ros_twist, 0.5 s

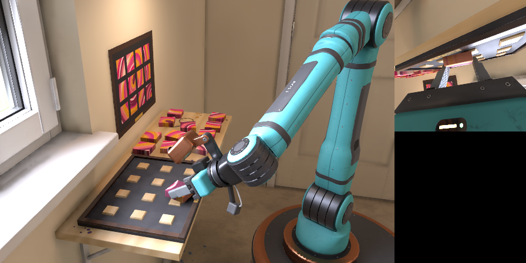R 541 257 876, 69 -42 -59, 52 85 0, 54. Camera 495 991 1372, 1 -91 -42, -100 -1 0

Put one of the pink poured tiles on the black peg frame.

twist: {linear: {x: 0.001, y: 0.003, z: 0.051}, angular: {x: 0.00, y: -0.01, z: 0.04}}
gripper: {position: 0.044}
